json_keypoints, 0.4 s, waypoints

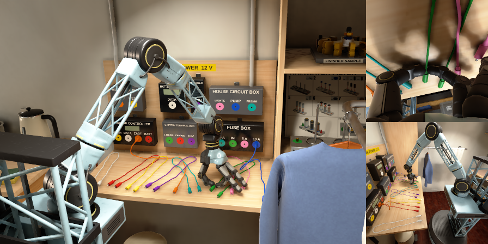R 580 -333 4, -16 -10 -98, -13 -98 12, 2, tips 0 -15 157, 30 124 157, 0 10 160, -30 122 159. Base. Camera -755 -720 836, 87 34 -35, 35 -94 -5
{"arm": {"points": [598.7, -321.5, 122.5, 581.4, -322.2, 3.2, 578.6, -343.9, 5.8], "thumb": [0.0, -15.2, 156.8], "index": [30.3, 124.3, 157.0], "middle": [0.0, 10.1, 160.2], "ring": [-30.3, 122.1, 159.4]}, "base": [0.0, 0.0, 0.000]}

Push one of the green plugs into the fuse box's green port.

{"arm": {"points": [598.9, -321.8, 125.9, 581.0, -323.9, 6.8, 578.5, -343.6, 9.2], "thumb": [0.0, -13.2, 156.9], "index": [30.3, 119.8, 161.1], "middle": [0.0, 4.4, 157.1], "ring": [-30.3, 122.0, 159.0]}}
